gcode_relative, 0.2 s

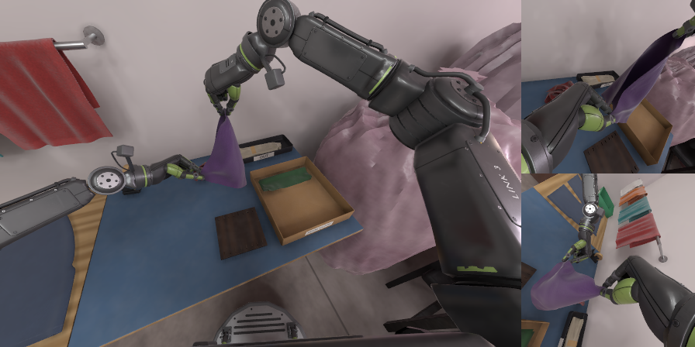R 543 71 1208, 37 12 -92, -12 99 8, 0, tips 16 39 125, 17 54 126, 6 45 63, -10 43 56, -22 42 51. L 488 166 1028, -5 -86 -50, -100 4 2, 0, tips 14 -39 125, 16 -52 126, 6 -45 63, -10 -43 56, -22 -42 51. Base. Head -3 46. Camera 104 -2 1424, 69 -4 -72, -5 -100 0

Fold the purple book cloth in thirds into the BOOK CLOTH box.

T1 G91 G1 X6.9 Y-20.5 Z2.0 A1.3 B0.9 C-4.3 S0.0
T2 G91 G1 X4.4 Y-10.7 Z10.6 A2.6 B-0.5 C-2.0 S0.4
